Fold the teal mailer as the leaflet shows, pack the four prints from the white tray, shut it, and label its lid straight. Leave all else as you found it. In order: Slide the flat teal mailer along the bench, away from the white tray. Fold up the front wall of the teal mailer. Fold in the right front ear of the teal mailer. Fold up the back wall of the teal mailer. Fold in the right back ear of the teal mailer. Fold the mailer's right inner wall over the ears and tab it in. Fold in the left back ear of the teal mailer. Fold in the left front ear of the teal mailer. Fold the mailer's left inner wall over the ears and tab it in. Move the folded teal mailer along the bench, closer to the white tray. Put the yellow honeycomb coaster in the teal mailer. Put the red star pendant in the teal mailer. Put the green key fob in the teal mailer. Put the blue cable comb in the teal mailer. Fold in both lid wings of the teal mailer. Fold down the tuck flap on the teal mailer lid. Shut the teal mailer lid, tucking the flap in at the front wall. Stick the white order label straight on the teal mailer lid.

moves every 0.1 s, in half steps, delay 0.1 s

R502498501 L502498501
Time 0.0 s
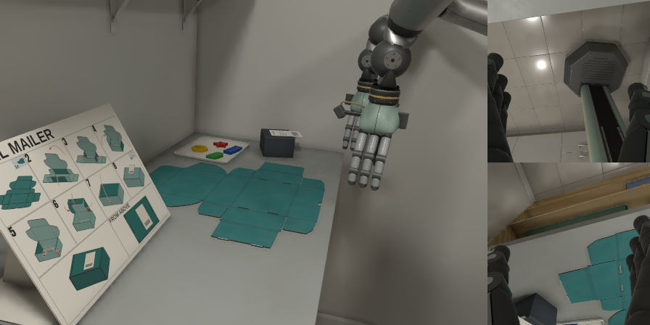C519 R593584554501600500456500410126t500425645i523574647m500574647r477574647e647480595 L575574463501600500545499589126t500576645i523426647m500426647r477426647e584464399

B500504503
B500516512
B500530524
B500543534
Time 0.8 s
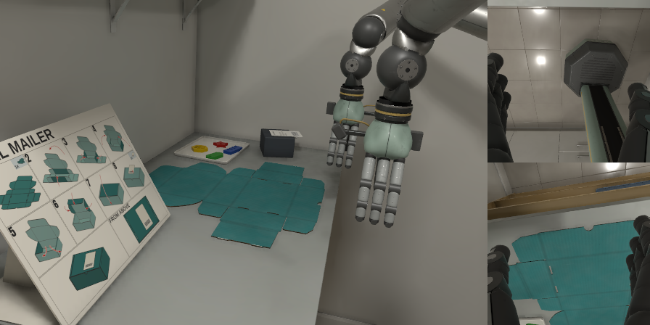C519 R569584509501600501471501404126t500425645i523574647m500574647r477574647e617480559 L566574416501600501530499595126t500576645i523426647m500426647r477426647e586464356

B500530524
R507500512 B500514512
hold
hold
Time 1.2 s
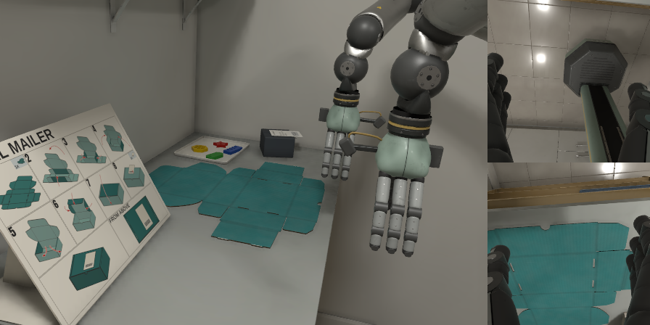C519 R565584496501600500475501403126t500425645i523574647m500574647r477574647e610480548 L566574403501600501525499597126t500576645i523426647m500426647r477426647e587463344

hold
L502500494
hold
hold
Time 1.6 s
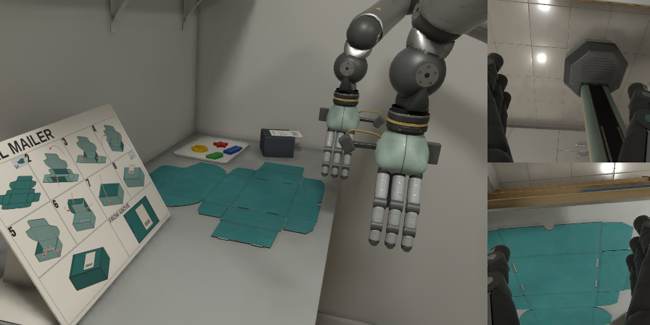C519 R565584497501600500475500403126t500425645i523574647m500574647r477574647e610480548 L566574404501600501525499597126t500576645i523426647m500426647r477426647e588464344

hold
hold
hold
hold
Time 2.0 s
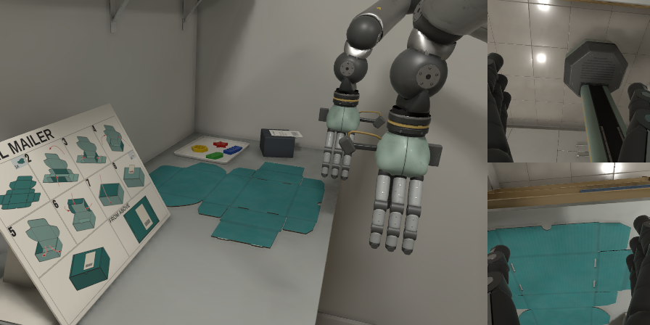C519 R565584497501600500475500403126t500425645i523574647m500574647r477574647e609480548 L566574404501600501525499597126t500576645i523426647m500426647r477426647e587464343

L502498499
R502498499 L499498496500498500500
L496496493502496501500
L490494489504492501500
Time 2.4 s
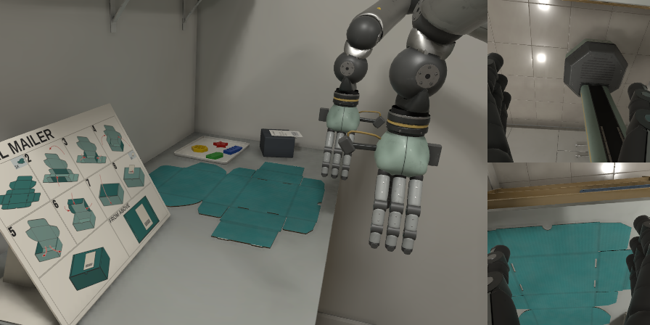C519 R565584497501600500475500403126t500425645i523574647m500574647r477574647e609480548 L565574403501600501524499597126t500576645i523426647m500426647r477426647e588464342

L486492484504488501500e513500483
L483490479506486502500e518498480
L480488474507484504500e522502473
L477490469508482502500e525506467
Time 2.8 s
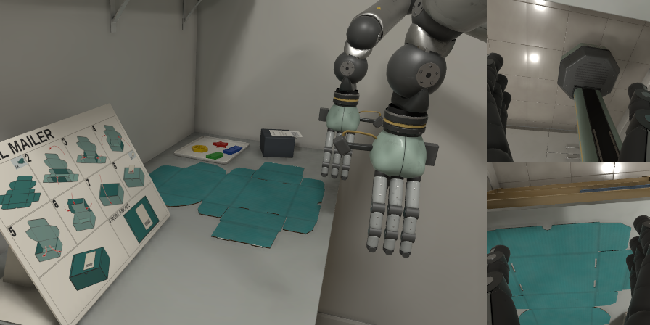C519 R565584497501600500475500403126t500425645i523574647m500574647r477574647e609480548 L561572399499600506514495599126t500576645i523426647m500426647r477426647e593464337

L474490464510478503500e528512464
L472488464514476504500e534512459
L471488461516474502500e537516456
L472492457516474500500e539524455
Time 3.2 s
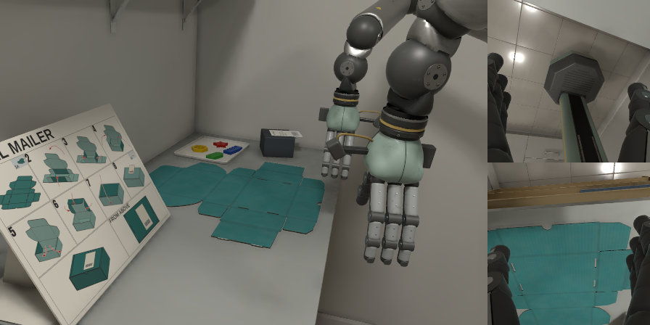C519 R565584497501600500475500403126t500425645i523574647m500574647r477574647e609480548 L554570391496599515496484599126t500576645i523426647m500426647r477426647e601467327

L474496458518474501500e539532455
L475498460522472502500e541538453
L479504463525472500500e541544455
L480510468527472499500e540554457
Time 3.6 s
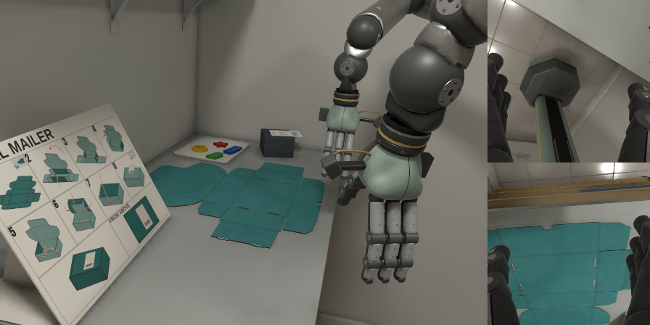C519 R565584497501600500475500403126t500425645i523574647m500574647r477574647e609480548 L548570382491595531476468592126t500576645i523426647m500426647r477426647e611476316

L482516474529474499500e537562462
L481522485532476498500e532572465
L483528495532478496500e524580471
L485532509534480497500e520588480
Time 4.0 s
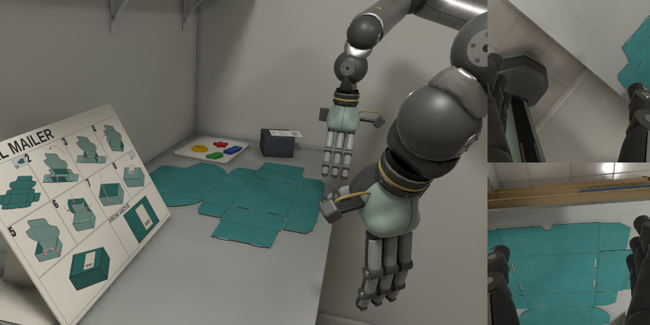C519 R565584497501600500475500403126t500425645i523574647m500574647r477574647e610480548 L543575379486585551460448575126t500576645i523426647m500426647r477426647e618493308

L485538525536484495500e510594486
Re497500495 L486540544536488495500e501598498
L488542559536492495500e494604507
L485536581536496495500e480606520
